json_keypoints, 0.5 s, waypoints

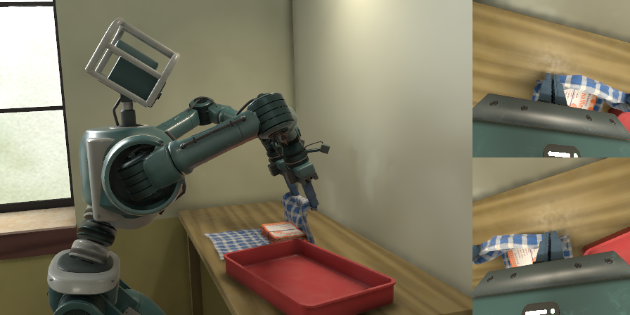R 523 -26 129, 35 2 -94, 0 -100 -2, 2. L 528 156 123, 35 -1 -94, 0 -100 1, 3. Base. Camera 17 -1373 460, 21 97 -13, 98 -22 -5
{"right": {"points": [481.8, -27.4, 241.4, 523.3, -14.3, 129.0, 523.2, -36.8, 128.6]}, "left": {"points": [486.1, 157.0, 234.8, 528.4, 144.3, 122.7, 528.5, 166.9, 122.4]}, "base": [0.0, 0.0, 0.000]}

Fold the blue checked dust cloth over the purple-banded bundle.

{"right": {"points": [380.6, -28.1, 184.4, 421.9, -13.6, 71.9, 421.8, -39.3, 71.5]}, "left": {"points": [390.1, 157.1, 182.2, 432.3, 142.9, 70.0, 432.4, 168.7, 69.8]}, "base": [-0.1, 0.0, 0.000]}
